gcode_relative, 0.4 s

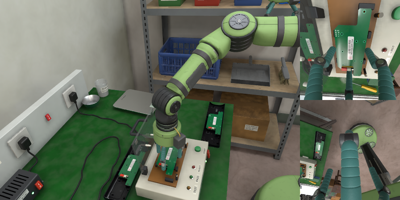R 412 25 358, 0 0 -100, 0 -100 0, 102. L 337 643 85, 3 2 -100, -41 -91 -3, 70. Camera -75 938 674, 70 -43 -57, -57 -82 -8

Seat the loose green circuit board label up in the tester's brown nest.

T1 G91 G1 X0.0 Y-0.1 Z0.0
T2 G91 G1 X-2.1 Y-0.5 Z-5.2 A0.0 B0.0 C-0.5 S58.7
